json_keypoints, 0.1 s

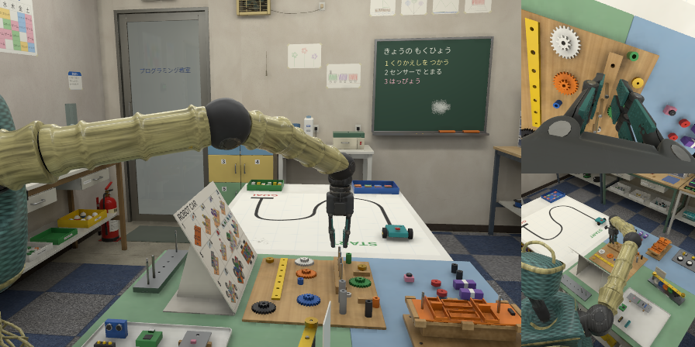R 976 -423 848, 0 0 -100, 67 -74 0, 24. Base. Camera -64 -1298 1309, 63 76 -18, 77 -64 -1
{"arm": {"points": [976.2, -423.2, 967.8, 961.4, -407.2, 847.8, 990.8, -439.5, 847.8]}, "base": [0.0, 0.0, 0.000]}

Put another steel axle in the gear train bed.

{"arm": {"points": [976.4, -423.9, 953.7, 961.8, -407.9, 833.6, 991.1, -440.2, 833.7]}, "base": [0.1, 0.0, 0.000]}
